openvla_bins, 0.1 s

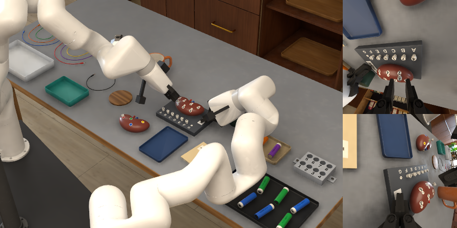R 127 14 1991, -66 38 65, -46 -88 5, 0. L -3 -72 2023, 54 57 62, -56 -31 77, 23. Camera 1332, -3 -77 -64

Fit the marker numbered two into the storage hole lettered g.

128 128 128 128 128 128 1 131 131 132 128 128 128 65
